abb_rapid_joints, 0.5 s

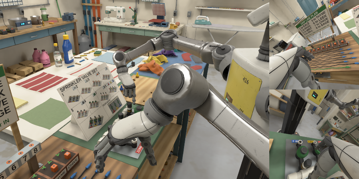R joints 66 77 -82 82 -45 76 72, 545 -349 965, 1 1 -100, -40 91 0, 70, tips 9 -9 133, 16 108 136, 7 47 81, -11 44 71. L joints 56 86 -32 133 75 -83 62, 561 333 1179, 0 0 -100, -100 0 0, 104, tips 9 10 133, 25 -112 135, 7 -113 135, -11 -113 131. Torso joints 738. Base. Camera 560 716 1567, -4 -89 -46, -100 4 1
T_ROB_R: MoveAbsJ [65.8,76.5,-82.3,81.7,-45.2,76.4,71.8], vmax, fine, tool0;
T_ROB_R: g_MoveTo 70.2;
T_ROB_R: Set_thumb [8.9,-9.2,133.3];
T_ROB_R: Set_index [16.1,107.8,135.6];
T_ROB_R: Set_middle [6.7,46.7,80.7];
T_ROB_R: Set_ring [-10.7,43.5,70.8];
T_ROB_L: MoveAbsJ [55.6,86.4,-32.3,133.2,74.7,-83.3,61.6], vmax, fine, tool0;
T_ROB_L: g_MoveTo 103.7;
T_ROB_L: Set_thumb [8.8,9.9,133.1];
T_ROB_L: Set_index [24.9,-112.5,134.8];
T_ROB_L: Set_middle [6.5,-112.6,135.3];
T_ROB_L: Set_ring [-11.3,-113.2,131.3];
Set_torso [737.8];
Set_base [0.0,0.0,0.0];

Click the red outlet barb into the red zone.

T_ROB_R: MoveAbsJ [74.1,69.5,-85.8,69.3,-64.3,108.2,23.5], vmax, fine, tool0;
T_ROB_R: g_MoveTo 49.5;
T_ROB_R: Set_thumb [11.1,7.9,134.2];
T_ROB_R: Set_index [16.2,98.4,135.9];
T_ROB_R: Set_middle [6.7,46.7,80.6];
T_ROB_R: Set_ring [-10.3,43.9,70.5];
T_ROB_L: MoveAbsJ [55.4,86.5,-32.2,133.4,74.7,-83.2,61.7], vmax, fine, tool0;
Set_torso [738.6];
